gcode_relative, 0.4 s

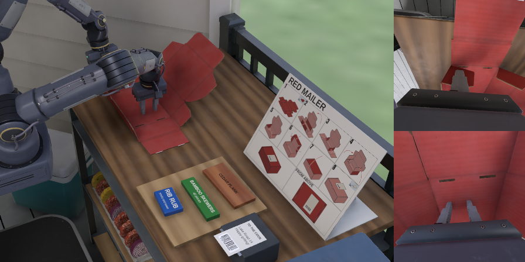R 537 -57 876, 0 17 -99, -100 1 0, 36. L 460 121 919, 6 -27 -96, 100 0 7, 0. Base. Camera -73 -1542 2043, 37 69 -62, 88 -47 1

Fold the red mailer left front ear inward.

T1 G91 G1 X0.1 Y-0.3 Z-0.1 A0.0 B0.0 C0.0 S36.3
T2 G91 G1 X-19.8 Y-42.6 Z-12.3 A-0.5 B8.8 C-0.3 S0.4
